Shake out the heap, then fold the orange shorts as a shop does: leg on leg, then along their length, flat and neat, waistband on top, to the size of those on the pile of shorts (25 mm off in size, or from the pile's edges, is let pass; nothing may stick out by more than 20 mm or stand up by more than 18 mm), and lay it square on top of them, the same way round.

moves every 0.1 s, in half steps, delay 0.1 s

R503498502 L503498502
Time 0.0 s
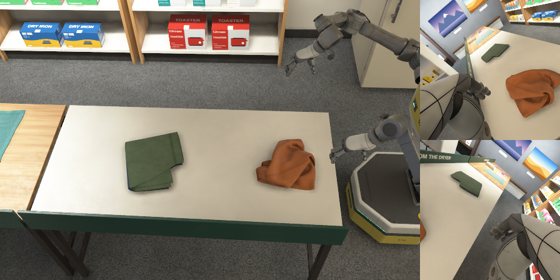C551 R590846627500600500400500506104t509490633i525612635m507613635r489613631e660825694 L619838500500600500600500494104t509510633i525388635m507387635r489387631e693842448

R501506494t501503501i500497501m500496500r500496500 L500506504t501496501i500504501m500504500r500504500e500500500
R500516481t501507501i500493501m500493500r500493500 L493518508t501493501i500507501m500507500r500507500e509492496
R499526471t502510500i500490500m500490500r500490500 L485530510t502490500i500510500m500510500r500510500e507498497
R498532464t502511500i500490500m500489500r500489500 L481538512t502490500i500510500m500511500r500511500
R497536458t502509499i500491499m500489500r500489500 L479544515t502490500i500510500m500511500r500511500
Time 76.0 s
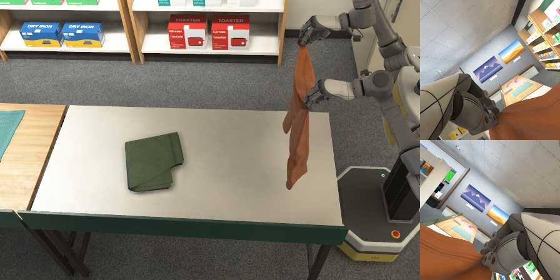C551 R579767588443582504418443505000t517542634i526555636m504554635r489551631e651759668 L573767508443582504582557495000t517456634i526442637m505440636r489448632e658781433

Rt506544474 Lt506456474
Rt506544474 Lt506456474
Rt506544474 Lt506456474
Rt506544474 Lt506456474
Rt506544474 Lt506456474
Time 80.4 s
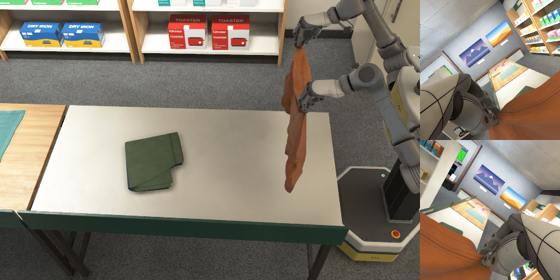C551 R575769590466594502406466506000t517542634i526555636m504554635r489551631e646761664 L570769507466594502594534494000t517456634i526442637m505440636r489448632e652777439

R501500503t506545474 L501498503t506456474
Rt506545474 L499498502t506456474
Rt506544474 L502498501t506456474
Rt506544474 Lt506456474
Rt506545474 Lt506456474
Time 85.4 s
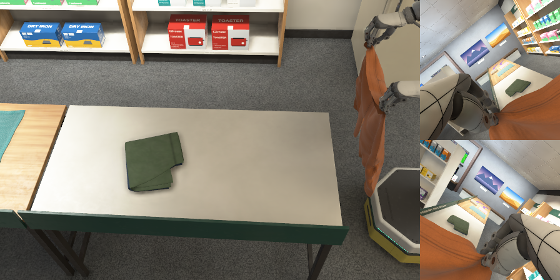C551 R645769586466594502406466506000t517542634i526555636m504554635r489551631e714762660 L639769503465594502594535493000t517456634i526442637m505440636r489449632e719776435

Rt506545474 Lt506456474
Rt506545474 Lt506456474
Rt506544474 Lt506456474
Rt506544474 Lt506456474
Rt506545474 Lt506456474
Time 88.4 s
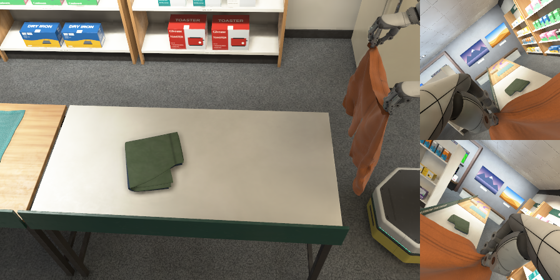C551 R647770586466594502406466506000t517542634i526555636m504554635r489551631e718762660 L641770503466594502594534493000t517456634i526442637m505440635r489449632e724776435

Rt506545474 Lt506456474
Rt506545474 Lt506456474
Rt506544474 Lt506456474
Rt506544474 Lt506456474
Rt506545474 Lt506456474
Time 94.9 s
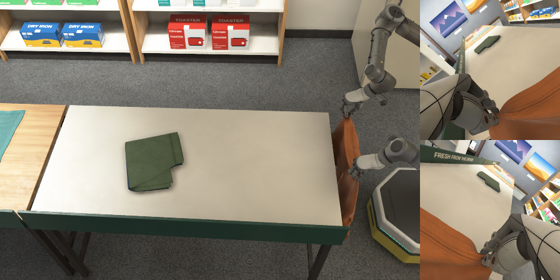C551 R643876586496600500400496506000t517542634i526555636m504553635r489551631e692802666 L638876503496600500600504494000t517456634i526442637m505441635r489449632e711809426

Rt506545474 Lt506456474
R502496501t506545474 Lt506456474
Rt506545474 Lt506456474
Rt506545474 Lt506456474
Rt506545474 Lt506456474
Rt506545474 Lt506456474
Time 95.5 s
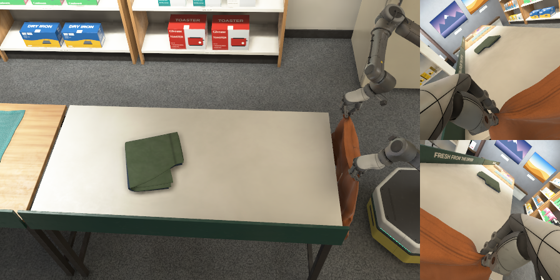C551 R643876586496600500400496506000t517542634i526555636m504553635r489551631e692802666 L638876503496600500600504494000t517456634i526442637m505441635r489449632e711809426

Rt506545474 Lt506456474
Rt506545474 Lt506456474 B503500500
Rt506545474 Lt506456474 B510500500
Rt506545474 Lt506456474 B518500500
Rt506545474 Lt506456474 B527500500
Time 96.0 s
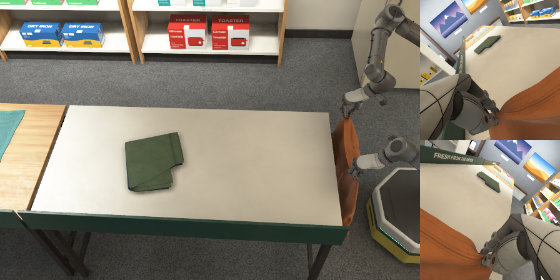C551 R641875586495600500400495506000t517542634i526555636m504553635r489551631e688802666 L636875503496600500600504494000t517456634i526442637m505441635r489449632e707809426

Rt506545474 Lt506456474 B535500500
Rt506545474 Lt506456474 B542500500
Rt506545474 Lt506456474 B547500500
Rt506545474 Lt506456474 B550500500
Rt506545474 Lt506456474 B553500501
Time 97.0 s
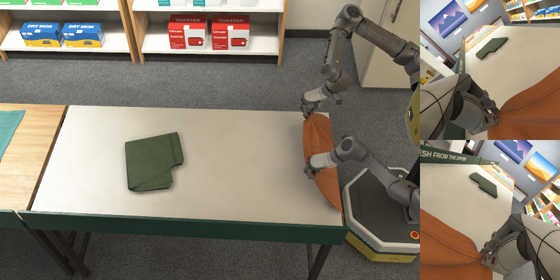C551 R594876589496600500400496506000t517542634i526555636m504553635r489551631e643802669 L589876506496600500600504494000t517456634i526442637m505441635r489449632e662809429

Rt506545474 Lt506456474 B544500500
Rt506545474 Lt506456474 B538500500
Rt506545474 Lt506456474 B531500500
Rt506545474 Lt506456474 B524500500
Rt506545474 Lt506456474 B516500500
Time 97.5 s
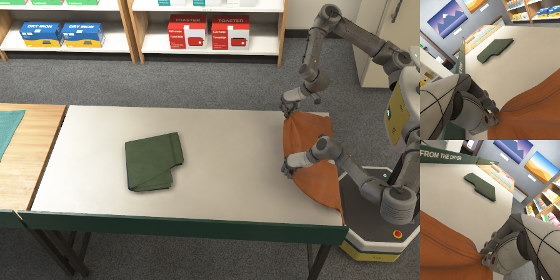C551 R571876591496600500400496506000t517542634i526555636m504553635r489551631e619802671 L566876508496600500600504494000t517456634i526442637m505441635r489449632e638808430

Rt506545474 Lt506456474
Rt506545474 Lt506456474
Rt506545474 Lt506456474
Rt506545474 Lt506456474
Rt506545474 Lt506456474
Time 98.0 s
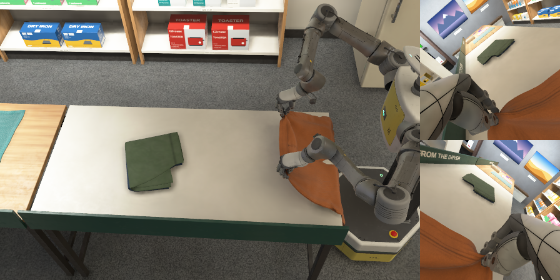C551 R569875591496600500400496506000t517542634i526555636m504553635r489551631e617802671 L564875508496600500600504494000t517456634i526442637m505441635r489449632e637808430

Rt506545474 Lt506456474
Rt506545474 Lt506456474
Rt506545474 Lt506456474
Rt506545474 Lt506456474
Rt506545474 Lt506456474
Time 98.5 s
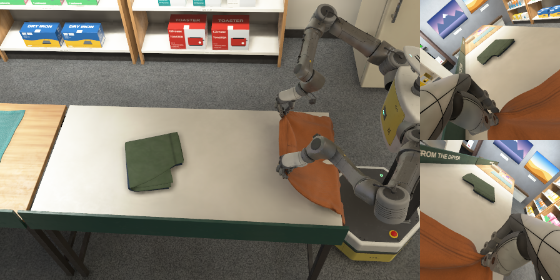C551 R569876591496600500400496506000t517542634i526555636m504553635r489551631e617802671 L564876508496600500600504494000t517456634i526442637m505441635r489449632e636809430

Rt506545474 Lt506456474
Rt506545474 Lt506456474
Rt506545474 Lt506456474
Rt506545474 Lt506456474
Rt506545474 Lt506456474
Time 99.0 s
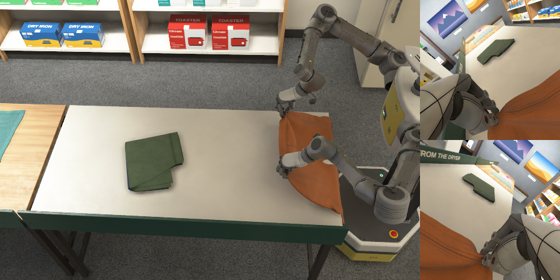C551 R568876591496600500400496506000t517542634i526555636m504553635r489551631e617802671 L564876508496600500600504494000t517456634i526442637m505441635r489449632e636809430

Rt506545474 Lt506456474
Rt506545474 Lt506456474
Rt506545474 Lt506456474
Rt506545474 Lt506456474
Rt506545474 Lt506456474
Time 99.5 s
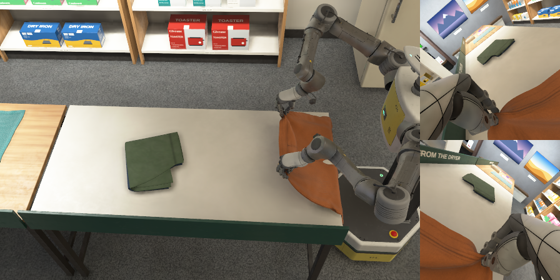C551 R568876591496600500400496506000t517542634i526555636m504553635r489551631e617802671 L564876508496600500600504494000t517456634i526442637m505441635r489449632e636809430

Rt506545474 Lt506456474
Rt506545474 Lt506456474
Rt506545474 Lt506456474
Rt506545474 Lt506456474
Rt506545474 Lt506456474
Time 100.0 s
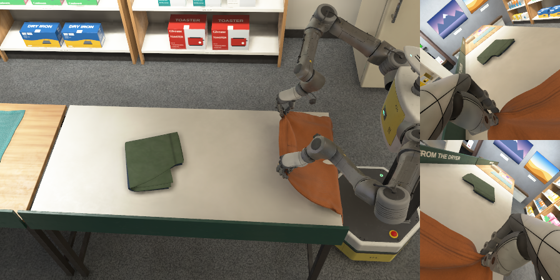C551 R568876591496600500400496506000t517542634i526555636m504553635r489551631e617802671 L564876508496600500600504494000t517456634i526442637m505441635r489449632e636809430

Rt506545474 Lt506456474
Rt506545474 Lt506456474
Rt506545474 Lt506456474
Rt506545474 Lt506456474
Rt506545474 Lt506456474
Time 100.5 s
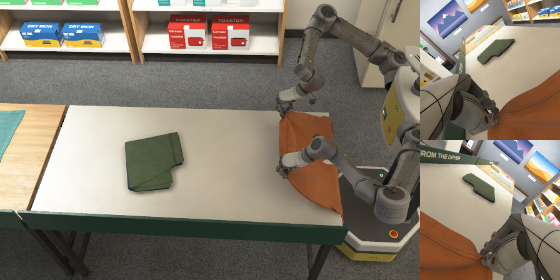C551 R568876591496600500400496506000t517542634i526555636m504553635r489551631e617802671 L564876508496600500600504494000t517456634i526442637m505441635r489449632e636809430

Rt506545474 Lt506456474
Rt506545474 Lt506456474
Rt506545474 Lt506456474
Rt506545474 Lt506456474
Rt506545474 Lt506456474
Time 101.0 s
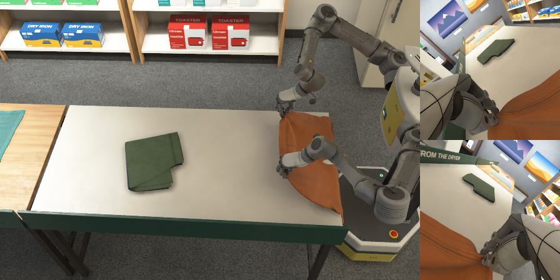C551 R568876591496600500400496506000t517542634i526555636m504553635r489551631e617802671 L564876508496600500600504494000t517456634i526442637m505441635r489449632e636809430

Rt506545474 Lt506456474
Rt506545474 Lt506456474
Rt506545474 Lt506456474
Rt506545474 Lt506456474
Rt506545474 Lt506456474
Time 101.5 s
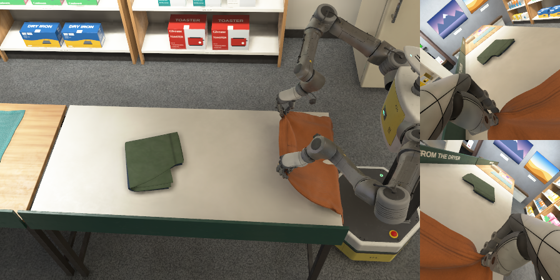C551 R568876591496600500400496506000t517542634i526555636m504553635r489551631e617802671 L564876508496600500600504494000t517456634i526442637m505441635r489449632e636809430

Rt506545474 Lt506456474
Rt506545474 Lt506456474
Rt506545474 Lt506456474
Rt506545474 Lt506456474
Rt506545474 Lt506456474
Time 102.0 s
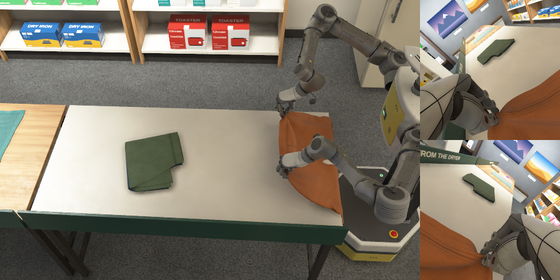C551 R568876591496600500400496506000t517542634i526555636m504553635r489551631e617802671 L564876508496600500600504494000t517456634i526442637m505441635r489449632e636809430

Rt506545474 Lt506456474
Rt506545474 Lt506456474
Rt506545474 Lt506456474
Rt506545474 Lt506456474
Rt506545474 Lt506456474
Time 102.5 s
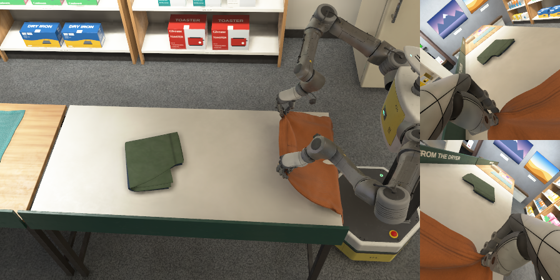C551 R568876591496600500400496506000t517542634i526555636m504553635r489551631e617802671 L564876508496600500600504494000t517456634i526442637m505441635r489449632e636809430

Rt506545474 Lt506456474
Rt506545474 Lt506456474
Rt506545474 Lt506456474
Rt506545474 Lt506456474
Rt506545474 Lt506456474
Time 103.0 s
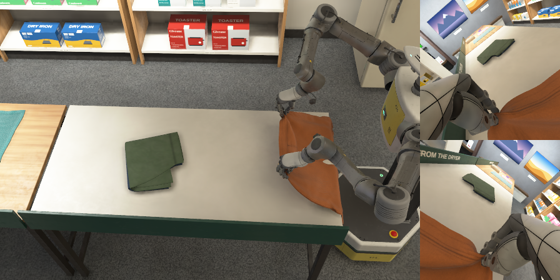C551 R568876591496600500400496506000t517542634i526555636m504553635r489551631e617802671 L564876508496600500600504494000t517456634i526442637m505441635r489449632e636809430

Rt506545474 Lt506456474
Rt506545474 Lt506456474
Rt506545474 Lt506456474
Rt506545474 Lt506456474
R499500502t506545474 L499500502t506456474
R489506503t506545474 L489506503t506456474
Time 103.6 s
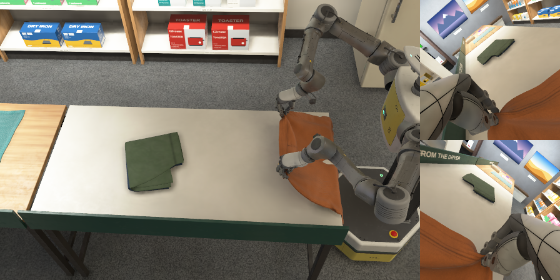C551 R568876591496600500400496506000t517542634i526555636m504553635r489551631e617802671 L563876508496600500600504494000t517456634i526442637m505441635r489449632e636809430

R479512504501500503500t506545474 L479512504501500503500t506456474
R472518504t506545474 L472516504t506456474
R467520504t506545474 L468518502501500503500t506456474
R465520504500500504500t506545474 L466518503500500504500t506456474
R463520503t506545474 L463520503t506456474
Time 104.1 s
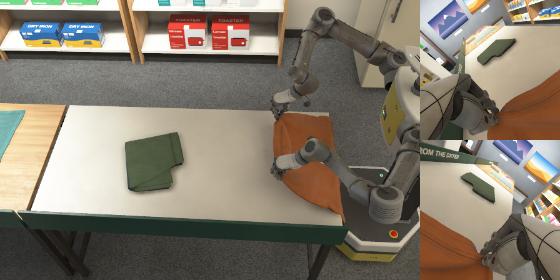C551 R561880591495600501400495506000t517542634i526555636m504553635r489551631e615805670 L557880508495600500600505494000t517456634i526442637m505441635r489449632e633811432

R460522504500500504500t506545474 L460520504500500504500t506456474
R457522505500500504500t506545474 L456522506t506456474
R455524505500500504500t506545474 L455524505500500504500t506456474
R452524506500500504500t506545474 L453524504501500505500t506456474e470518522
R452524506500500504500t506545474 L451524503501500505500t506456474
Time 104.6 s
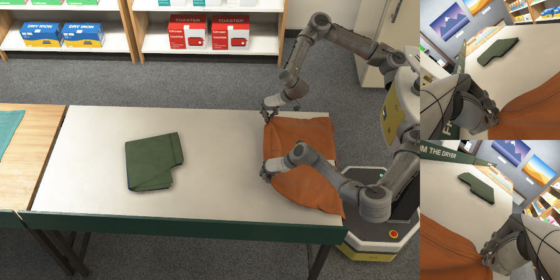C551 R550887592492600501401492506000t517542634i526555636m504553635r489551631e612810667 L545887509492600500599508494000t517456634i526442637m505441635r489449632e626816436

R450524505500500504500t506545474 L450524505501500505500t506456474
R450526505499500506500t506545474 L449524507501500505500t506456474
R447526506500500507500t506545474 L447524506500500507500t506456474
R447526506t506544474 L449524504t506456474
R447524506500498504500t506544474 L447524506500500504500t506456474
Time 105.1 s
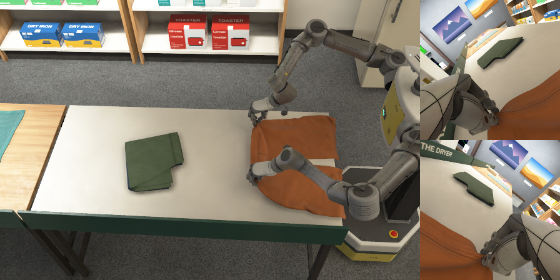C551 R534895593488599501401488506000t517542634i526555636m504554635r489551631e608818662 L529894510487599501599513494000t517456634i526442637m505441635r489449632e618824442

R447524506500498507500t506545474 L446524504501500505500t506456474
R447524506500500507500t506545474 L447522506500500507500t506456474e472524530
R447522506500502507500t506544474 L447522506500500507500t506456474
R449520504499500506500t506544474 L449520507500500507500t506456474
R450520505499500506500t506544474 L450520505500500507500t506456474
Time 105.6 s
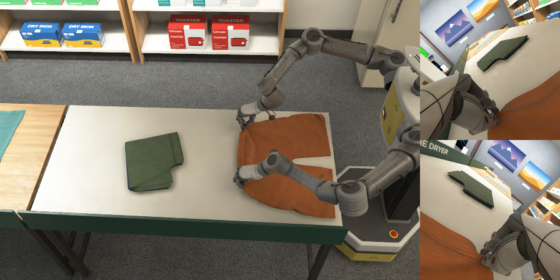C551 R521900594484599502402484506000t517542634i526555636m504554635r489551631e605824658 L516901511484599501599516494000t517456634i526442637m505441635r489449632e612828448

R452520506500500507500t506545474 L451518503t506456474
R455518505500500507500t506545474 L453518504500500507500t506456474
R457516505500500507500t506544474 L455516505t506456474
R458516503t506544474 L459516506500498504500t506456474
R460514504500500504500t506544474 L460512504500498504500t506456474
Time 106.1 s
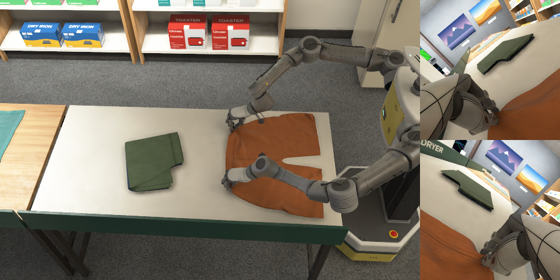C551 R507906595479598502402479506000t517542634i526555636m504554635r489551631e602832649 L501906511480598501598520494000t517456634i526442637m505441635r489449632e606837457

R465512504500500504500t506544474 L465512504501500505500t506456474e482524534
R467512504500500504500t506544474 L467510504501500505500t506456474e482522534
R471510506500500504500t506544474 L471508501500500504500t506456474e486520531
R479508504500500504500t506544474 L479508504500500504500t506456474e488516528
R491502504t506544474 L489504503t506456474e490514520
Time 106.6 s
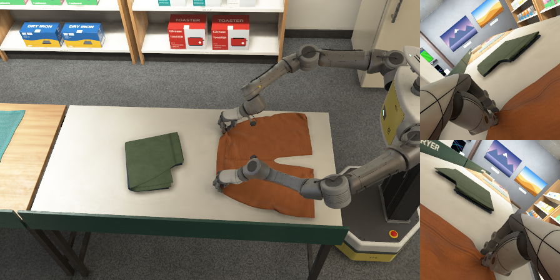C551 R498910595477597501403477506000t517542634i526555636m504554635r489551631e601837644 L493909512477597502597523494000t517456634i526442637m505441635r489449632e603841463

R500498500t506544474 L499498502t506456474
Rt506544474 Lt506456474
Rt506544474 Lt506456474
Rt506544474 Lt506456474
Rt506544474 Lt506456474
Rt506544474 Lt506456474
Rt506544474 L504498500t506456474
Rt506544474 Lt506456474
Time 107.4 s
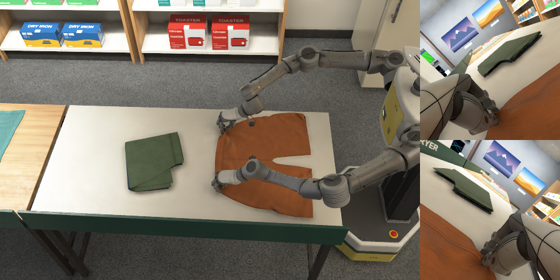C551 R497910595476597501403476506000t517542634i526555636m504554635r489551631e601838643 L492910512476597502597524494000t517456634i526441637m505441635r489449632e602842464

Rt506544474 Lt506456474
Rt506544474 L502498501t506456474
Rt506544475 Lt506456474
Rt504535482i494480490m502493495r500505501 Lt504466482i495521490m501509495r500495501
Rt500509495i498501498m502509499r500516501 Lt500492495i498499498m502495499r500485501
Rt497485500i500518500m502521501r500528502 Lt497517500i499485499m501485500r500474500
Rt496479500i500522500m500517500r500520500 Lt496523501i500478500m501484500r500480499
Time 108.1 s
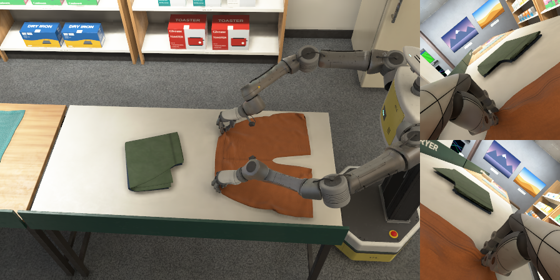C551 R497910595476597501403476506000t517543634i526557636m506556634r489557632e601838643 L492910512476597502597524494000t518455634i525440637m506439635r489444632e602842464

Rt496476500i498522498m500520500r500509498 Lt496526501i500481499m500484500r500490499
Rt498488500i499511499m500509500r500504498 Lt498512500i500491499m500492500r500494499
Rt500497500i499502499 Lt500502500i500500499m500498500r500496500
Rt500502501i500498501m500499501 Li500502500
hold
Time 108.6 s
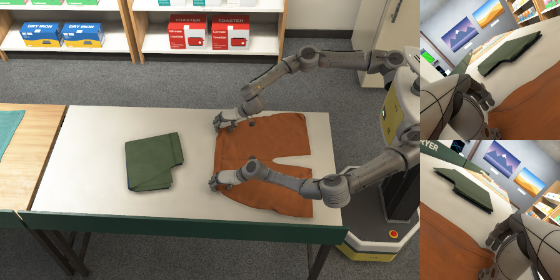C551 R497910595476597501403476506044t514521634i525581635m506580635r489578631e601838643 L492910512476597502597524494043t514479634i525420635m506420635r489422631e602842464

hold
R502498501 L502496501
R497496501 L497494501
R496494502 L496494502
R496494502 L496494502
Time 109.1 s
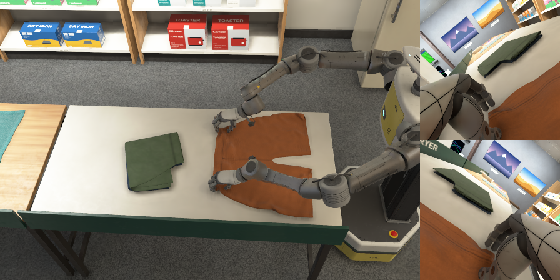C551 R496910595476597501403476506040t514523634i525579636m506579636r489579631e601838642 L491910512476597502597524494040t514477634i525421635m506421635r489421631e602842464

R496494502 L495494501
R497494501 L495492501
hold
R502496501
hold
hold
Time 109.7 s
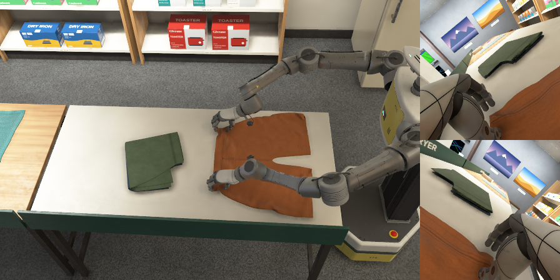C551 R495909595476597501403476506040t514523634i525579636m506579636r489579631e600839641 L490909512476597502597524494040t514477634i525421635m506421635r489421631e601841465

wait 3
R504498500
hold
hold
R507478500 L503480502
R509460501 L506460501
R513444501 L511444502498500499500
R515440502 L513440501
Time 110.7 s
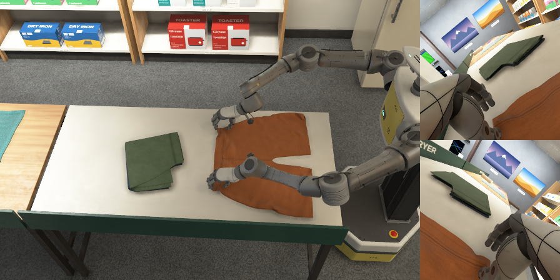C551 R496903595476597501403476506040t514523634i525579636m506579636r489579631e601834643 L491903512476597501597524494040t514477634i525421635m506421635r489421631e602837464

R519434500499498497500 L515434502499500497500
R521432501499500495500 L517432499500500493500e502442501
R525428501501500491500 L523426497499500490500e504436500
R528424503499500490500 L525422497499500490500e507436500
R532422505499500490500 L531422495499500490500e511438497
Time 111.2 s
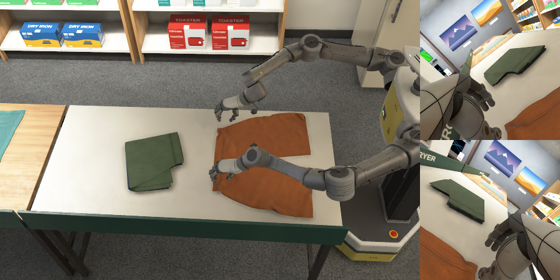C551 R500887595480598502402480506040t514523634i525579636m506579636r489579631e602825647 L495887512481598501598519494040t514477634i525421635m506421635r489421631e603825462

R536422506499500490500 L534420495499500490500
R540422508499500490500 L539422493497500489500
R544424508499500490500 L542424493497500489500
R547426507499500490500 L546424490499500490500
R549428509500500488500 L548428490499500490500
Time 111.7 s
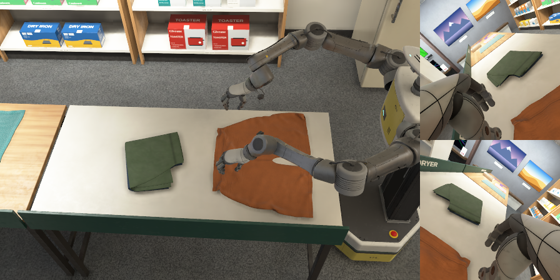C551 R510867597488599501401488506040t514523634i525579636m506579636r489579631e606813654 L504867510489599500599511494040t514477634i525421635m506421635r489421631e609810458

R550434510500500488500 L549432488499500490500
R550438510499500490500 L549438488499500490500e523460488
R550444510498500492500 L548444490499500490500
R548450510500500493500 L547448491498500492500
R543458510500500493500 L543456491500500493500
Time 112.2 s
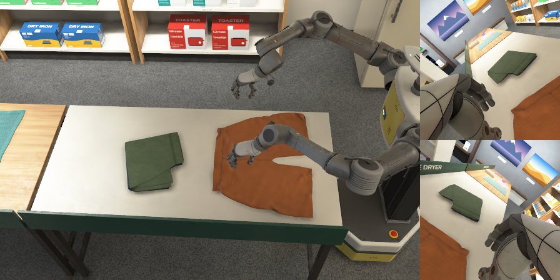C551 R523851599496600500400496506040t514523634i525579636m506579636r489579631e611803660 L517852507497600500600503494040t514477634i525421635m506421635r489421631e617799453

R535464507500500493500 L536464491499500495500
R521480504 L522478495
R511492502
hold
hold
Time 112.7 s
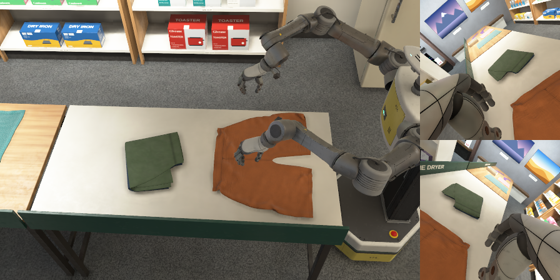C551 R529846600500600500400500506040t514523634i525579636m506579636r489579631e614799663 L523846505500600499600500494040t514477634i525421635m506421635r489421631e621795450

R502498501
hold
L504496500
hold
L503496502
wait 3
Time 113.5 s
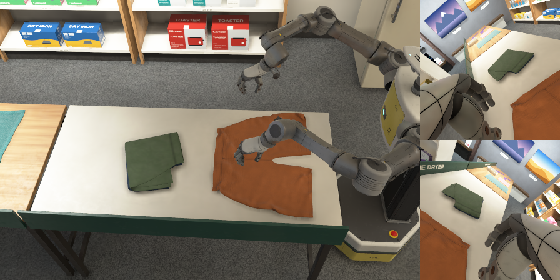C551 R529846600500600500400500506040t514523634i525579636m506579636r489579631e614799663 L523845505500600499600500494040t514477634i525421635m506421635r489421631e621795450

B500498501
B499494504
B497487509
B496480514
L506496506500500500500 B495473518
L504496505 B494466522
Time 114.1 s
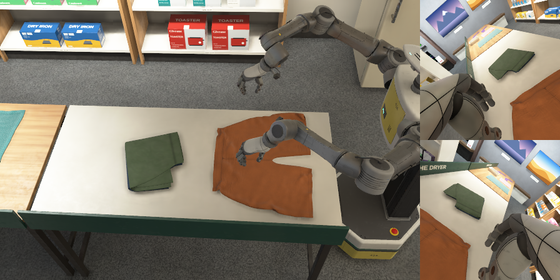C551 R529846600500600500400500504040t514523634i525579636m506579636r489579631e613799666 L526846505500600500600500496040t514477634i525421635m506421635r489421631e625795452

B493459527
B492454531
B491449535
B491444538
B490439541
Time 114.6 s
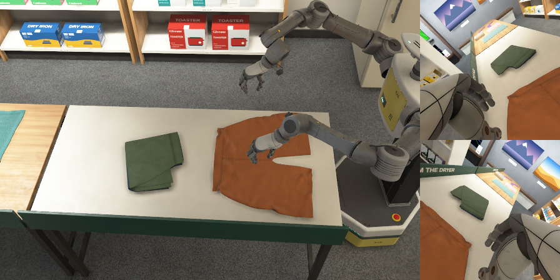C551 R531846603500600500400500494040t514523634i525579636m506579636r489579631e608799677 L537846508500600500600500507040t514477634i525421635m506421635r489421631e641795465

B490434544
B489431546
B489429547
B489427549
B489426550
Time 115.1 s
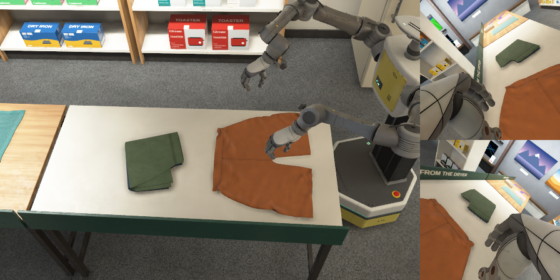C551 R534846608500600500403500478040t514523634i525579636m506579636r489579631e598799692 L555845515500600500597500522040t514477634i525421635m506421635r489421631e664795489

B489426550
B488426550
B489426550
B489427548
B489429547
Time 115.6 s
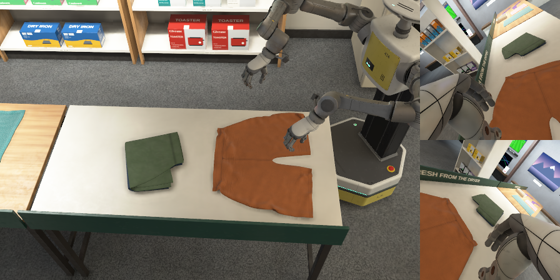C551 R536846612500600500408500460040t514523634i525579636m506579636r489579631e583799707 L573846525500600500592500540040t514477634i525421635m506421635r489421631e686795520

B489432546
B490436543
B490441540
B491445537
B492450534
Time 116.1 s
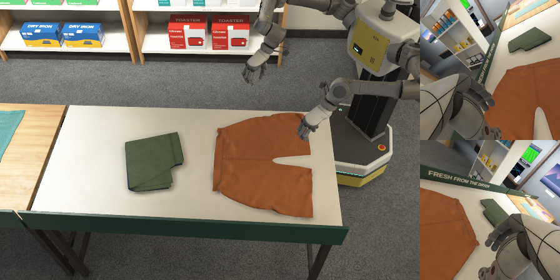C551 R537846618500600500417500445040t514523634i525579636m506579636r489579631e565799721 L589845539500600500583500555040t514477634i525421635m506421635r489421631e701795556

B493455530
B493462526
B494468521
B495475517
B497482512
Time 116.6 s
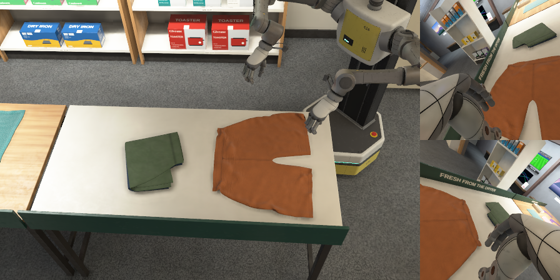C551 R536846622500600500422500437040t514523634i525579636m506579636r489579631e556799726 L596845548500600500578500563040t514477634i525421635m506421635r489421631e706795574

B498489508
hold
hold
hold
hold
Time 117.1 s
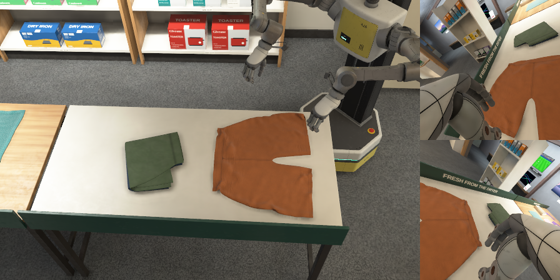C551 R537846622500600500424500436040t514523634i525579636m506579636r489579631e555799726 L598846549500600500576500565040t514477634i525421635m506421635r489421631e707795576

hold
hold
B500498502
B502493506
B504486511
